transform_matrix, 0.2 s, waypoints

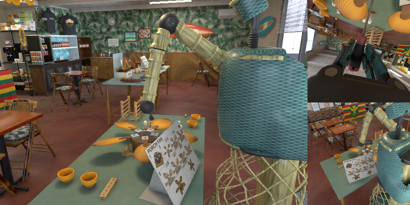R 630 -200 1042, 18 -92 -33, 98 19 0, 32. Base. Camera 266 1192 1491, 22 -93 -27, -97 -23 -2
matrix: -0.066 0.981 0.182 0.630 0.327 0.194 -0.925 -0.200 -0.943 -0.002 -0.334 1.042; gripper: 0.032
base: 0.000 0.000 0.000

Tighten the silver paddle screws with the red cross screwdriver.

matrix: -0.061 0.982 0.181 0.631 0.332 0.191 -0.924 -0.201 -0.941 0.003 -0.337 1.035; gripper: 0.023
